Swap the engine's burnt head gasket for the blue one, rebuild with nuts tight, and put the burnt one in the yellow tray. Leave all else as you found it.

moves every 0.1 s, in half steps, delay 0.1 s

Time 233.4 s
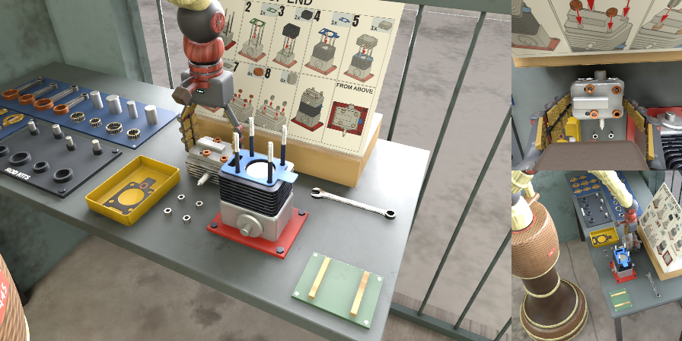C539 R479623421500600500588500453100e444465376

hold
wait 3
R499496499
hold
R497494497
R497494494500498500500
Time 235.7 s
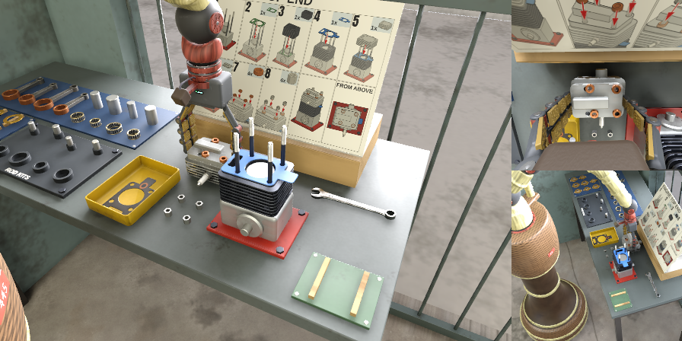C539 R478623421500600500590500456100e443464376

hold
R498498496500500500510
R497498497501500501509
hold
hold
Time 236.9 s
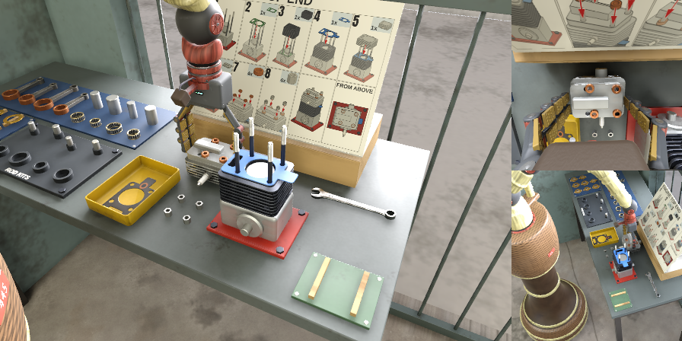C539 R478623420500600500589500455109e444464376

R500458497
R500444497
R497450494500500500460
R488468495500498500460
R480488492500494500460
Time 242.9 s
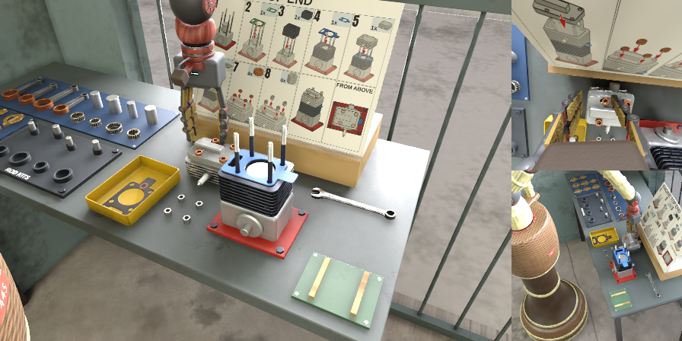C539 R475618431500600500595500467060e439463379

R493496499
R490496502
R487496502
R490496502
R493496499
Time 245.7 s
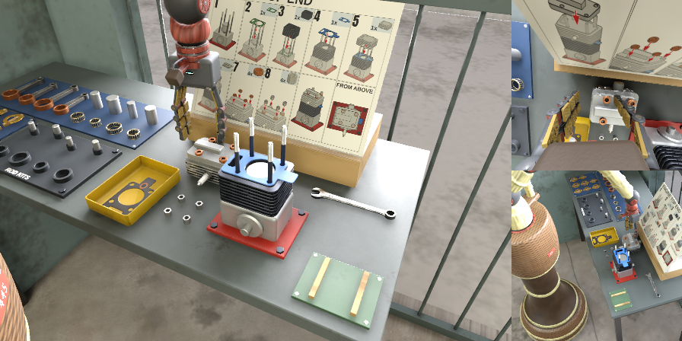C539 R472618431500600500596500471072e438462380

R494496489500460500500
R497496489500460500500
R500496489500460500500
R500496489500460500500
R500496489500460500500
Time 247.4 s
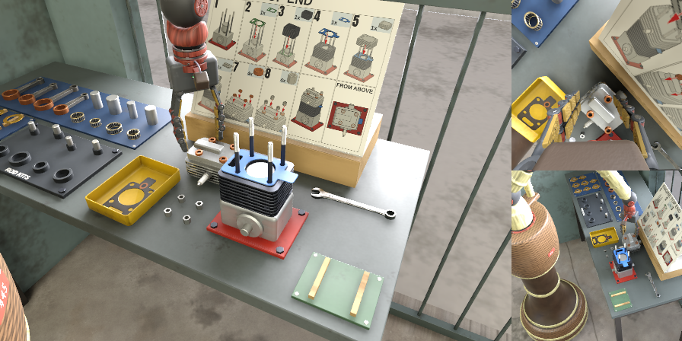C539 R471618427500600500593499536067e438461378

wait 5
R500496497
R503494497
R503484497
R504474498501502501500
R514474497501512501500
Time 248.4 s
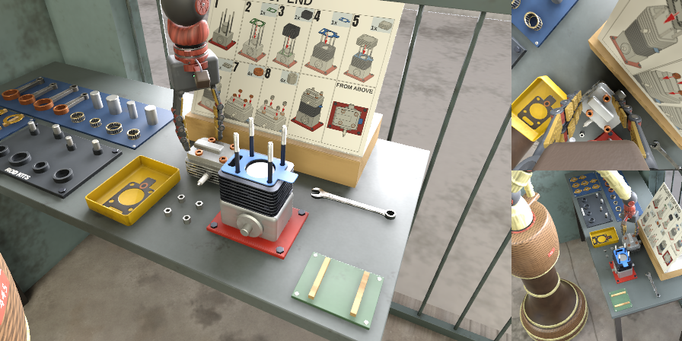C539 R472617427500600500593500536064e438460378

R530482495500524500500
R546490494500538500500
R558494493500546500500
R562498492500552500500
R563498490500552500500
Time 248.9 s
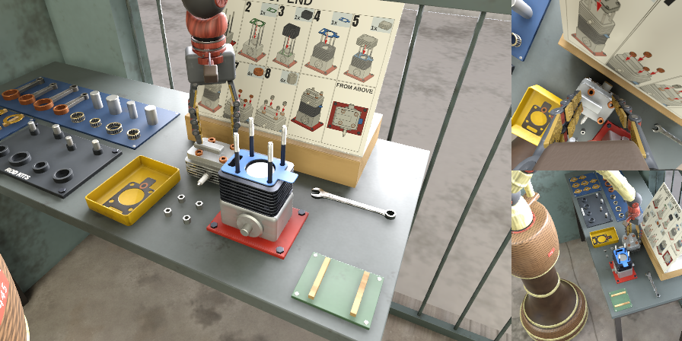C539 R482614426500600500600500509064e442460376

R559496492500548500500
R552496491500542500500
R534504493500530500500
R518510495501516499500
R506508497500506497500
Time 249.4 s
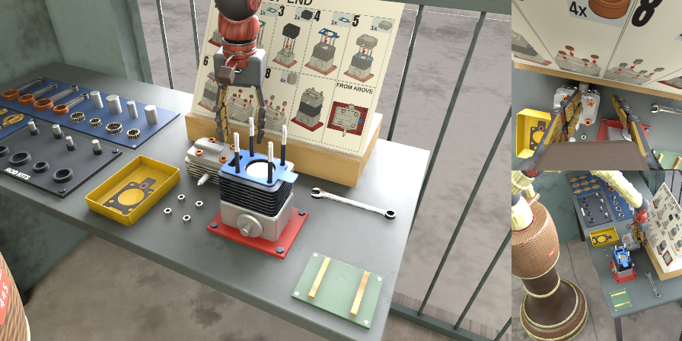C539 R494615425499600500597501474064e449464373

hold
hold
R499496499
hold
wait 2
R497500497
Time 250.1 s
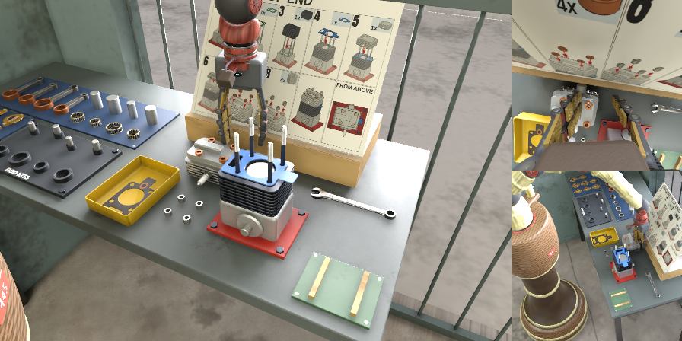C539 R495616425500600500596500473064e450466374

R497502497
R497504497
hold
R500498497
hold
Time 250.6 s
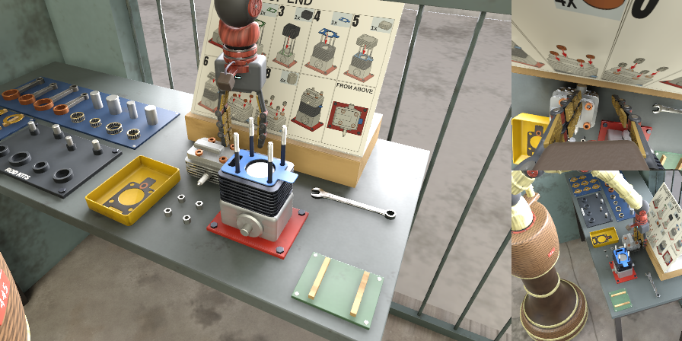C539 R495618425500600500596500473064e450467374

hold
hold
R499496499500500500482
hold
hold
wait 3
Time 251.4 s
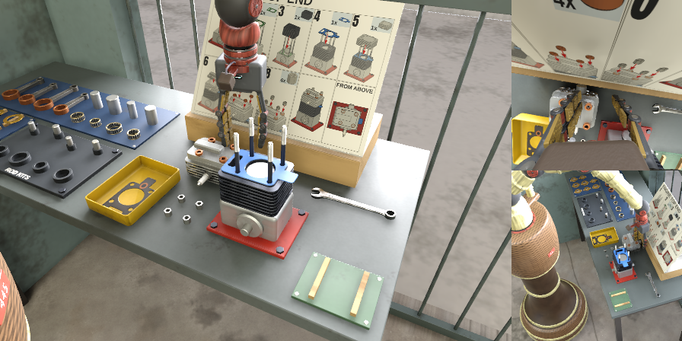C539 R495618425500600500596500473062e450467374

hold
hold
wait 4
R497496497
R494494497
R494482497
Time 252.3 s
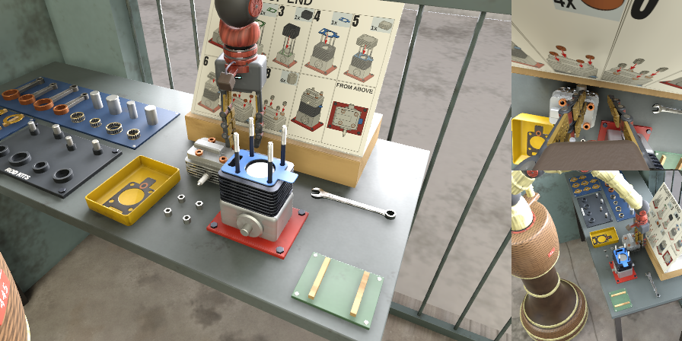C539 R495618425500600500596500473046e450467374

R494470495500504500500
R486472479500518500500
R474486460501532501500
R467494445501544501500
R462496438500552500500
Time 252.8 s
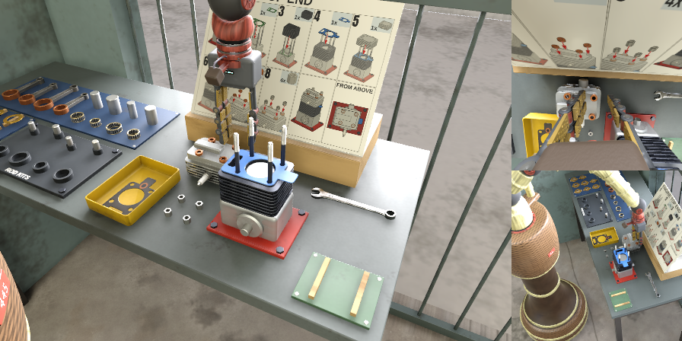C539 R491614420500600501591500459046e448461372

R461496436500554500500
R461498439499552501500
R470500453499540501500
R480504468499526501500
R491504483500512500500
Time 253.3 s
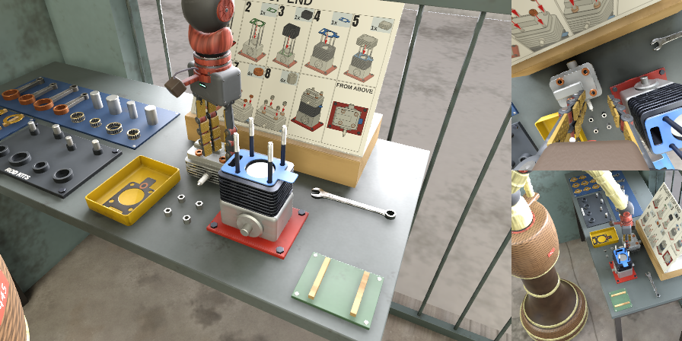C539 R483614407500600501567500426046e446455367

hold
hold
hold
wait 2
R500498497
R500502497
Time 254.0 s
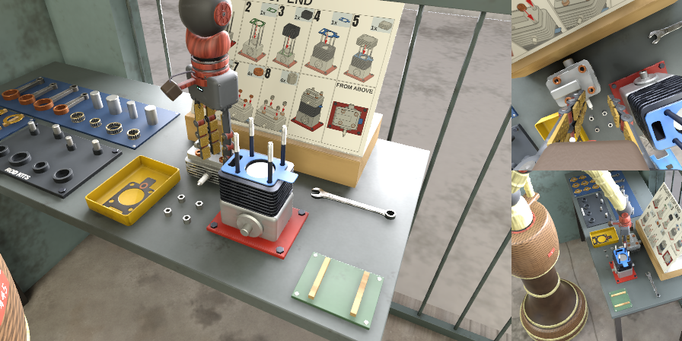C539 R483615406500600500565500424046e446455366

R500504497
R499506499
R499506499
R497506497
hold
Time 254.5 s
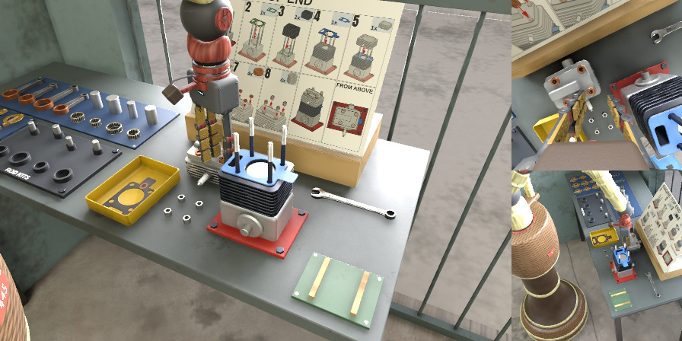C539 R483617406500600500565500424046e447456367

hold
hold
R500496497500500500491
hold
hold
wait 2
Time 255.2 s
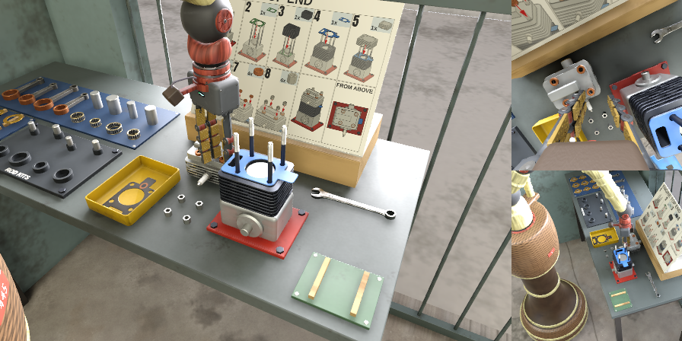C539 R483617406500600500565500424046e447457367

hold
hold
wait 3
R497496497
R496494499
R496480502
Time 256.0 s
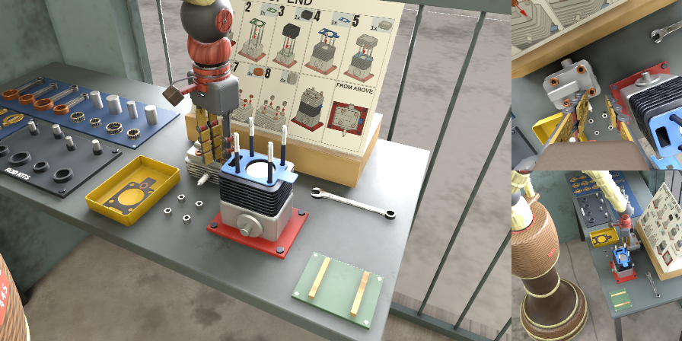C539 R483617406500600500565500424037e447457367

R497468506500496500540
R495468520500484500540
R490480534500472500540
R488492549500462500540
R485496552500460500540
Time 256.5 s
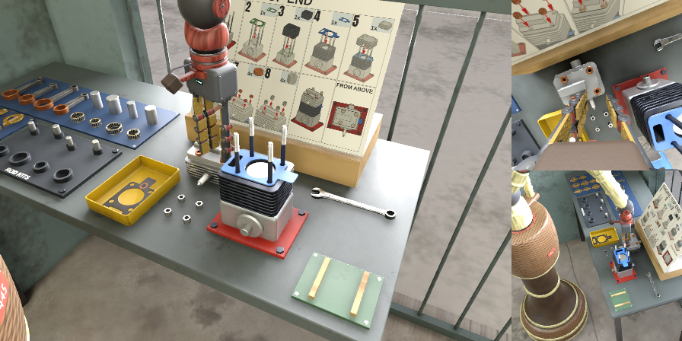C539 R482612410500600500572500430042e444454368

R488498549500462500540
R490494537500470500540
R494496519500482500540
R497494506503494500540
R499496499503498500540
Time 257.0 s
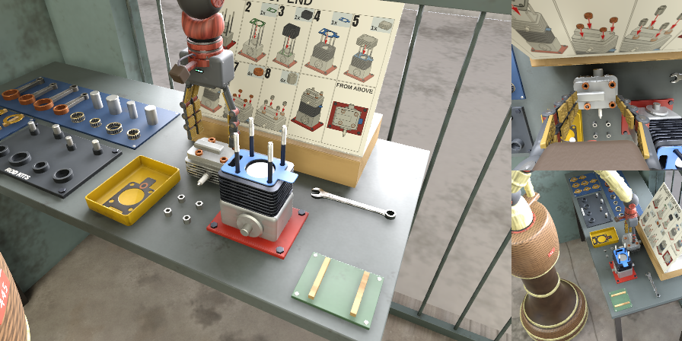C539 R479613421500600499588500453085e442457373

R500496497500500500539
R498496496500500500500
R499496499
hold
hold
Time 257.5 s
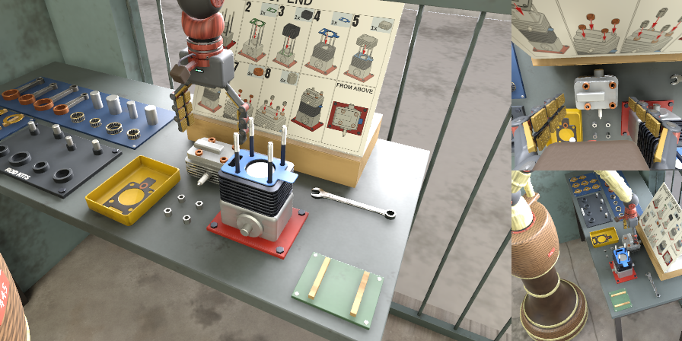C539 R479612421500600500589500454128e442456373

hold
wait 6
R497510497
R497526497
R497550497
R500564497
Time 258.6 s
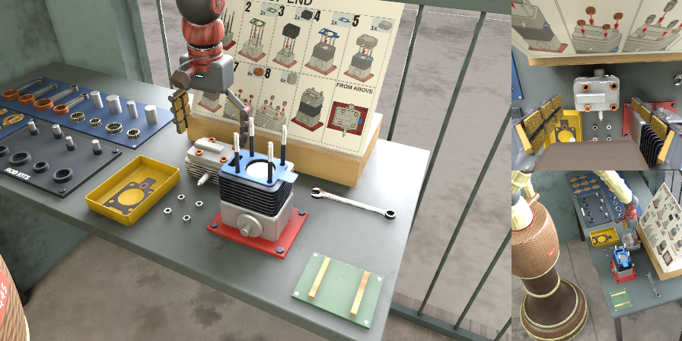C539 R479618421500600500589500454132e443461374

R498568496
R498558496
R497542497
R497528497
R497512497
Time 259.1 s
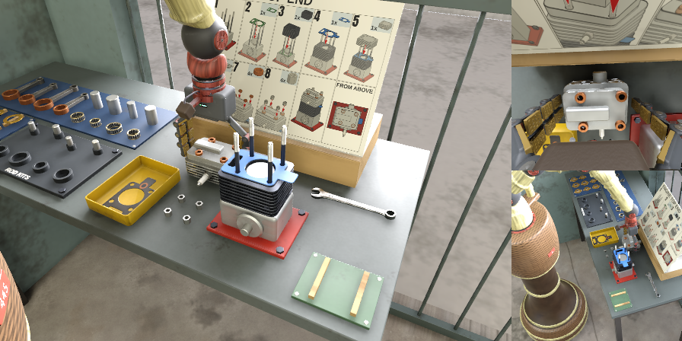C539 R479631421500600500589500454132e445471377

hold
R500496497
hold
hold
R499496499500500500470
hold
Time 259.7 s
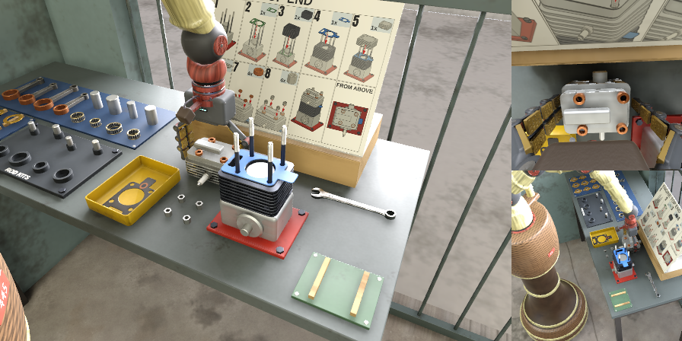C539 R479633421500600500589500454132e446473378

hold
hold
hold
hold
hold
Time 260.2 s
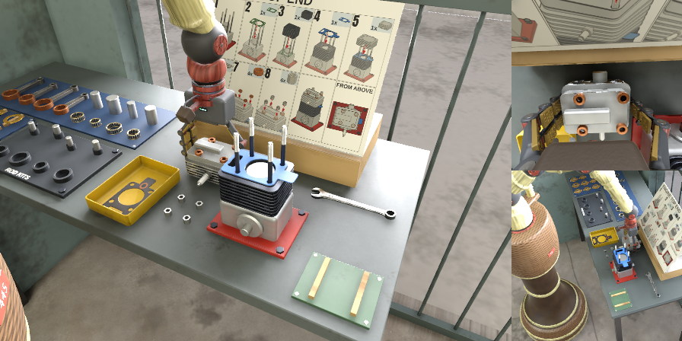C539 R479633421500600500589500454112e446473378

hold
hold
hold
hold
hold
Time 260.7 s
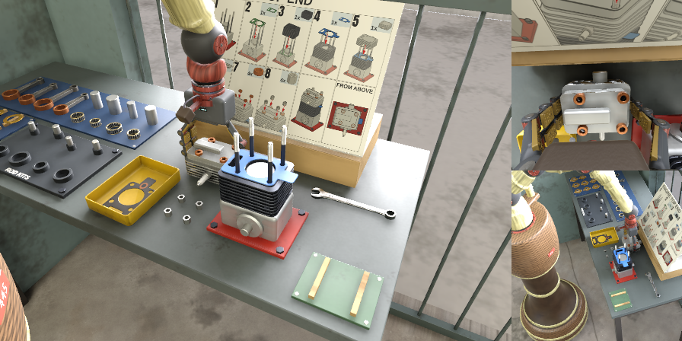C539 R479632421500600500589500454111e445473378

hold
hold
hold
R499482499
R500468497
R501454501
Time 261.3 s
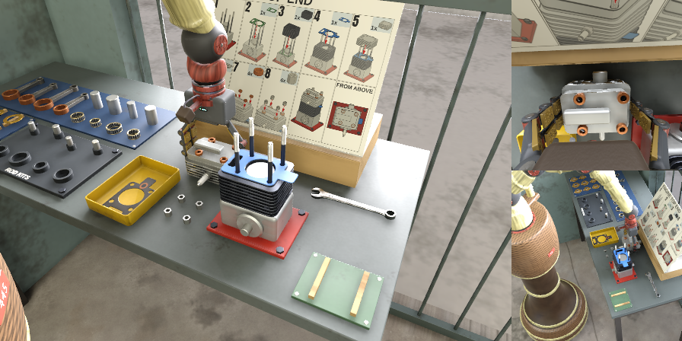C539 R479632421500600500589500454111e445472378

R500452500
R499460499
hold
R500488497
hold
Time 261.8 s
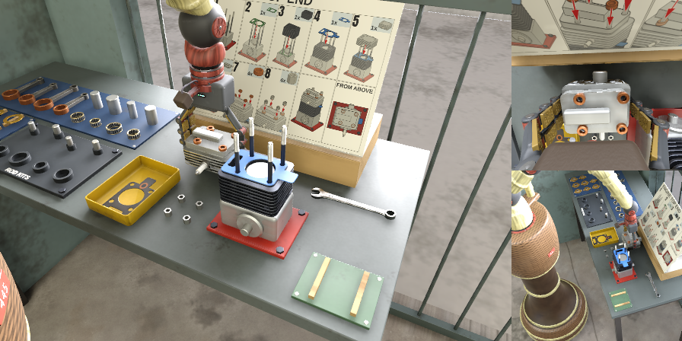C539 R479625421500600500589500454111e444466376

hold
hold
hold
R497474497
R499454499
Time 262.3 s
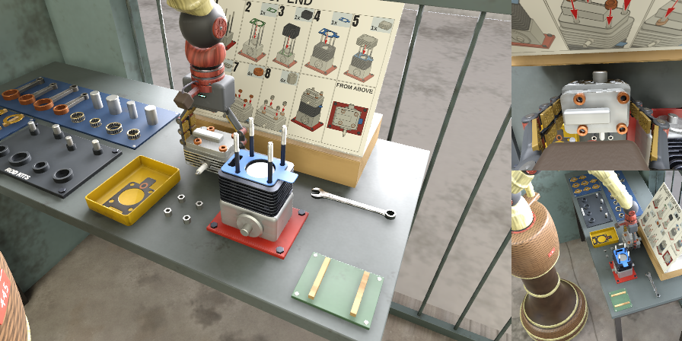C539 R479625421500600500589500454111e444466376

R500422500
R500400497
R500376497
R500362497
R499356499
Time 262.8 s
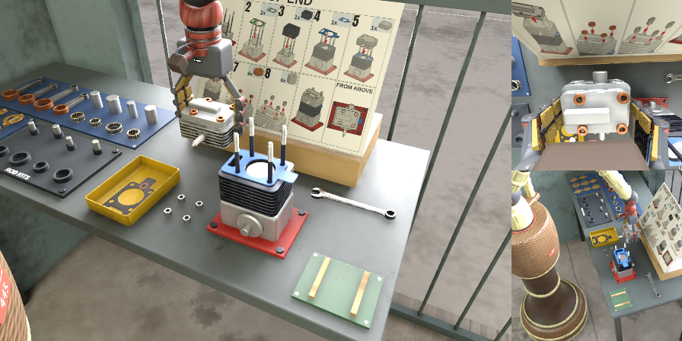C539 R479604421500600501589500454111e440452371

R500358500
R501378496
R505398488
R514432470
R526458448
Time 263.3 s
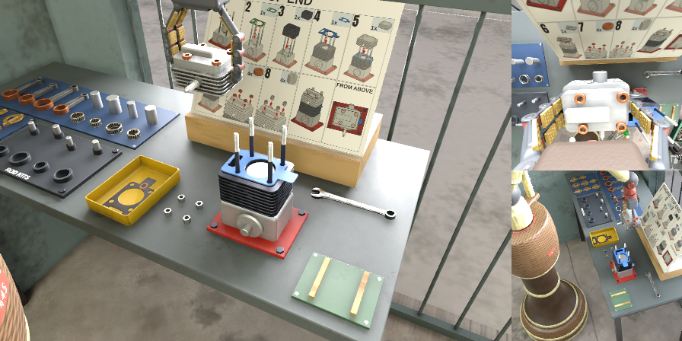C539 R479576420500600500589500454111e433433361

R542480416500502500500
R554488397
R559490383
R560492381
R555492393
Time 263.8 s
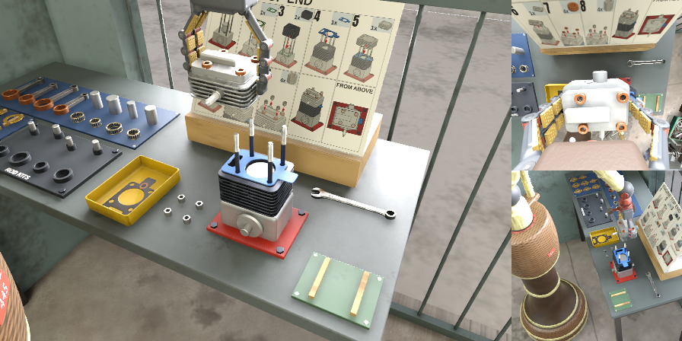C539 R492573397500600501588501453111e437427349

R544494410
R530500438
R518506460
R508514480
R504516490
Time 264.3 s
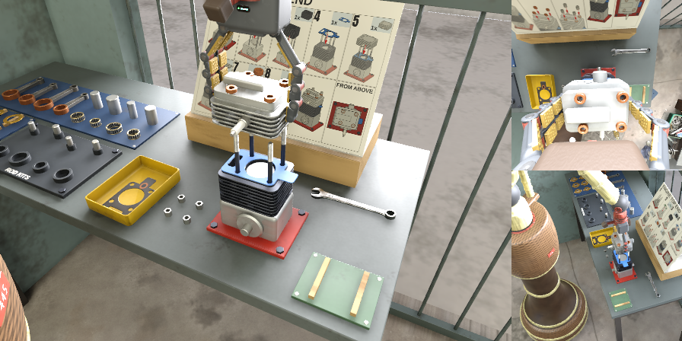C539 R501575380500600501588501453111e443426340

R500508497
hold
hold
hold
R498492496
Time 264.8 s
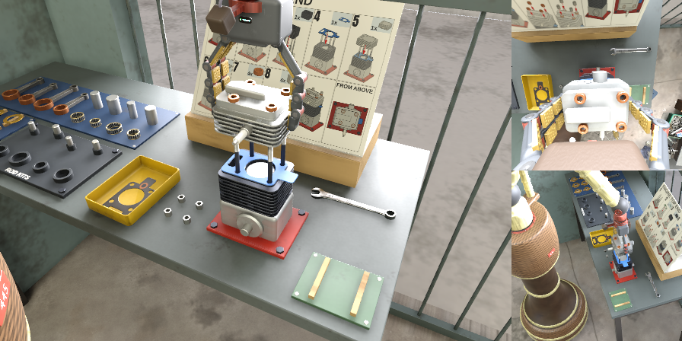C539 R501578380500600500588500453111e444428340

hold
hold
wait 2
R497494497
R497496497
R497498497
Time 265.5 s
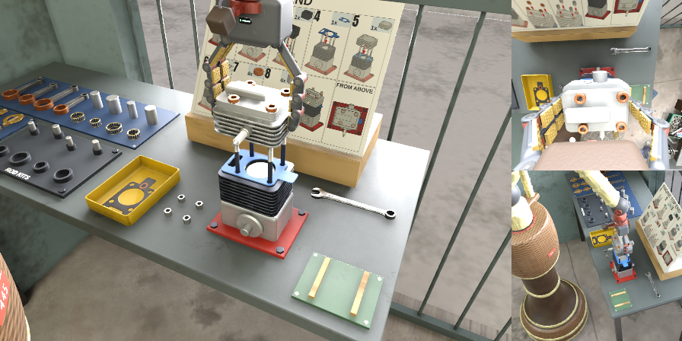C539 R501578380500600500588500453111e444428340

R500498497
R500500497
R500498497
R499496499
hold
